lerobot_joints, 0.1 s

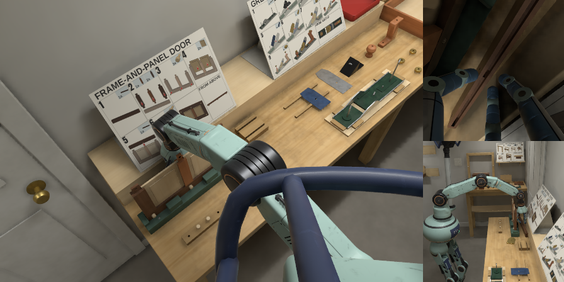R joints -23 60 57 -3 51 -1, 648 272 916, 15 4 -99, 89 43 15, 28, tips 0 -33 146, 11 12 154, -16 8 155. Torso joints 322. Base. Camera 26 263 1890, 56 -11 -82, -32 -94 -10
{"j1.pos": -23.0, "j2.pos": 59.7, "j3.pos": 56.7, "j4.pos": -3.4, "j5.pos": 51.4, "j6.pos": -0.8, "grip.pos": 20, "thumb_x.pos": 0.0, "thumb_y.pos": -33.0, "thumb_z.pos": 146.2, "index_x.pos": 11.0, "index_y.pos": 11.5, "index_z.pos": 154.5, "middle_x.pos": -15.5, "middle_y.pos": 7.7, "middle_z.pos": 155.4, "t1.pos": 321.8, "forward.pos": 0.0, "left.pos": 0.0, "turn_left.pos": 0.0}

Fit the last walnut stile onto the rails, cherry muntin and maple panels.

{"j1.pos": -23.0, "j2.pos": 60.1, "j3.pos": 57.0, "j4.pos": -3.4, "j5.pos": 50.7, "j6.pos": -0.8, "grip.pos": 19, "thumb_x.pos": 0.0, "thumb_y.pos": -31.5, "thumb_z.pos": 145.6, "index_x.pos": 10.8, "index_y.pos": 11.6, "index_z.pos": 154.4, "middle_x.pos": -15.7, "middle_y.pos": 7.9, "middle_z.pos": 155.5, "t1.pos": 321.8, "forward.pos": -0.1, "left.pos": 0.1, "turn_left.pos": 0.0}
